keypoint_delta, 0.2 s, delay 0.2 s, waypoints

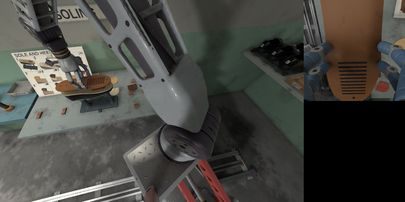R -378 401 405, 1 100 0, -21 0 98, 74, tips 18 -45 147, 18 45 147, -18 47 147, -18 -52 147. Base. Camera 644, 0 83 56, 100 0 0

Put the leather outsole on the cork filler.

R500508500497500514503500486t500518498i500470495m500470496r500532497 B500500500
